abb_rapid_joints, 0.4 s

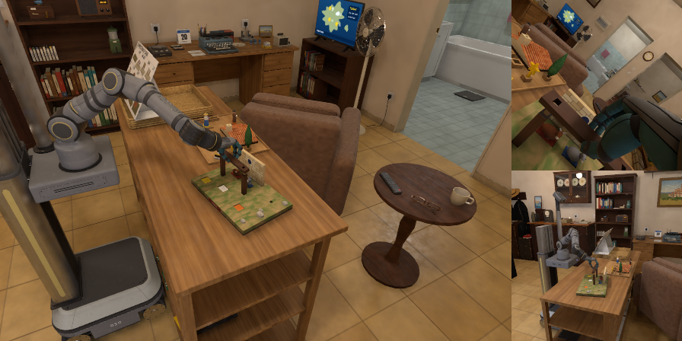R joints 20 49 -41 73 -91 -65 83, 555 -308 146, 26 7 -96, 95 18 27, 19, tips 12 23 105, 18 54 106, 3 55 105. Torso joints 508. Base. Camera 192 -1170 752, 39 72 -58, 89 -45 4
MoveAbsJ [20.2,48.9,-40.8,73.4,-90.6,-65.1,82.9], vmax, fine, tool0;
g_MoveTo 18.6;
Set_thumb [12.4,23.0,104.6];
Set_index [17.5,53.6,105.8];
Set_middle [3.3,54.8,105.1];
Set_torso [508.3];
Set_base [0.0,0.0,0.0];

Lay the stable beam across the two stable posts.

MoveAbsJ [19.8,49.7,-40.9,72.1,-91.1,-64.7,84.1], vmax, fine, tool0;
g_MoveTo 3.9;
Set_thumb [13.4,29.3,103.4];
Set_index [17.6,48.9,104.2];
Set_middle [3.4,53.5,104.7];
Set_base [0.2,-0.1,0.0];
